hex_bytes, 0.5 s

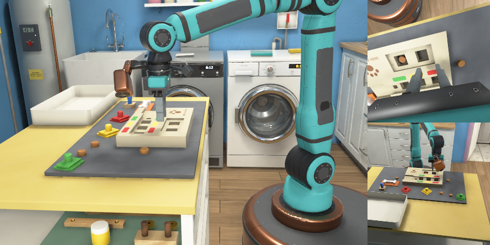R -73 296 1006, 0 100 1, -10 1 -100, 34. Camera 385, -1 30 95, 100 3 0

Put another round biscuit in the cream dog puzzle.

6D3BAD8FC800800800B05
